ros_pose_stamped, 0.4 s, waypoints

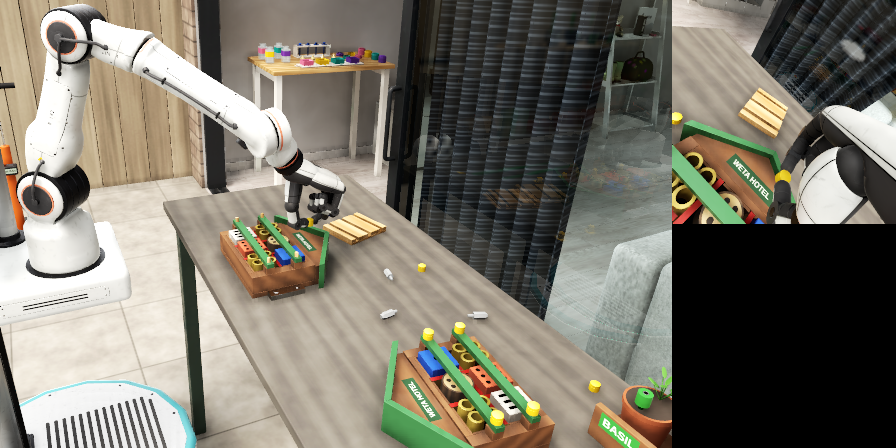R 579 -236 101, 2 0 -100, 97 24 2, 3, tips 24 48 154, 26 81 156, 9 64 89, -15 61 79, -31 59 72. Base. Camera 46 -1358 720, 42 79 -44, 89 -45 4
pose: {position: {x: 0.5790, y: -0.2360, z: 0.1011}, orientation: {x: 0.616, y: 0.788, z: 0.005, w: 0.005}}
gripper: {position: 0.0030}
thumb: {thumb_x: 0.0243, thumb_y: 0.0484, thumb_z: 0.1536}
index: {index_x: 0.0258, index_y: 0.0815, index_z: 0.1559}
middle: {middle_x: 0.0090, middle_y: 0.0639, middle_z: 0.0891}
ring: {ring_x: -0.0147, ring_y: 0.0610, ring_z: 0.0793}
little: {little_x: -0.0312, little_y: 0.0593, little_z: 0.0720}
base: {forward: 0.0000, left: 0.0000, turn_left: 0.000}

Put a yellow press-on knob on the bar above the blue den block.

pose: {position: {x: 0.5193, y: -0.3065, z: 0.1083}, orientation: {x: 0.609, y: 0.793, z: 0.005, w: -0.002}}
gripper: {position: 0.0000}
thumb: {thumb_x: 0.0257, thumb_y: 0.0592, thumb_z: 0.1493}
index: {index_x: 0.0278, index_y: 0.0708, index_z: 0.1507}
middle: {middle_x: 0.0090, middle_y: 0.0636, middle_z: 0.0889}
ring: {ring_x: -0.0151, ring_y: 0.0615, ring_z: 0.0789}
little: {little_x: -0.0303, little_y: 0.0589, little_z: 0.0724}
base: {forward: 0.0000, left: -0.0001, turn_left: 0.000}
